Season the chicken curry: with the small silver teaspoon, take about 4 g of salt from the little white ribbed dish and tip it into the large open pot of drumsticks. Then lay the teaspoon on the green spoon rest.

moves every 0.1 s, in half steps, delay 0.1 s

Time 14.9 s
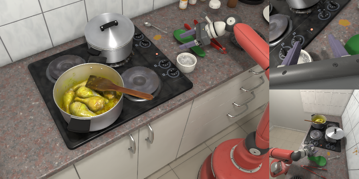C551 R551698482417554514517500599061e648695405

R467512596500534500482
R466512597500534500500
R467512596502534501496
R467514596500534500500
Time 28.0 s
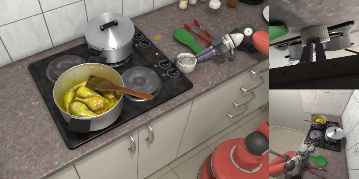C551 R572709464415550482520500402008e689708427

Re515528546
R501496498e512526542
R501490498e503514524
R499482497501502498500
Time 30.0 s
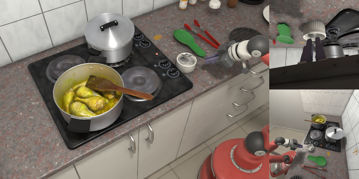C551 R577697449445573541450511414008e680699398

R496492485482532495500
R497492487479532496500
R495492488479532496500
R494492490481530497500
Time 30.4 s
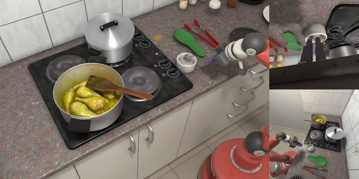C551 R576695445458580542431501428008e670697396

R495498493481526497500
R496508496480522499500
R496520500481516502500
R498526504480510503500
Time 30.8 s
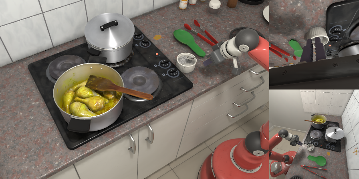C551 R575696443466587537419493442008e662695397

R497524505479506501500
R495518509480504495500
R497512514486500493500
R503506520491496495500
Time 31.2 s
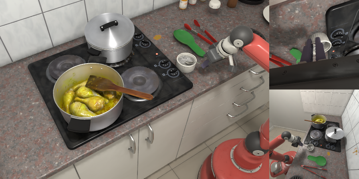C551 R574701445469592526416486447008e658695398

R509502522496494498500
R510504525504492502500
R503510520511490505500
R498512513514488507500
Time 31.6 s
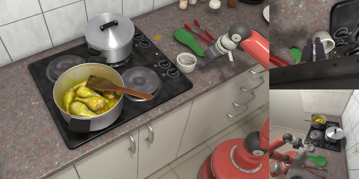C551 R575702449468592523419486443008e657695399

R493512505519484503500
R491510500524484497500
R491510495526482493500
R494508495526484493500
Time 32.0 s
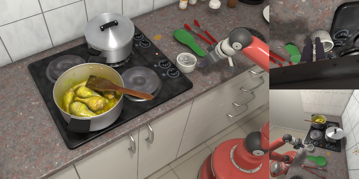C551 R573705450465587533426496433008e662696398

R502506496529488501500
R505508498532492507500
R506506496533492510500
R504508497534494508500
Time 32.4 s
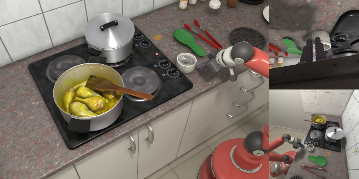C551 R573707449461578549432511428008e670697395

R503508499532496507500
R501508498531498509500
R502508496529500513500
R504508493525502517500e539516480
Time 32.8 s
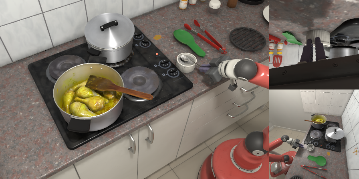C551 R574708448455561565433524430008e679700391

R504506493523502521500
R504506496523500521500
R502508501524500523500
R500510504524500523500
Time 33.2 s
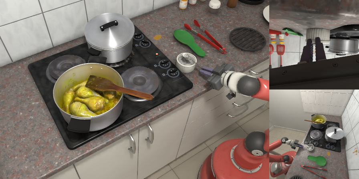C551 R575710447447541575428526435008e687703385

R496512507524500523500
R494512508521500520500
R496504504
R499488502498500499500
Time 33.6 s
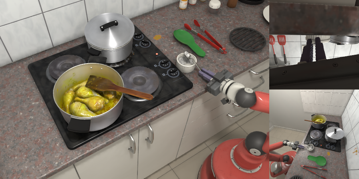C551 R574712448443519580424525440008e689707374

R504472500486500488500
R506466496479500480500
R504470496480500481500
R502480496487500487500
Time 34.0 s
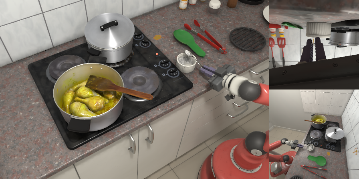C551 R575706447445533577427525437008e690705380

hold
R499498502498500499500
hold
hold
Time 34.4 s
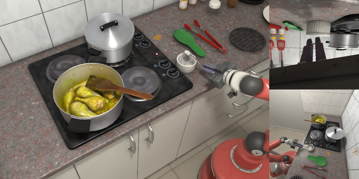C551 R575705446447538575428526436008e688704383

R501500503
hold
R500500504
hold
R500500504
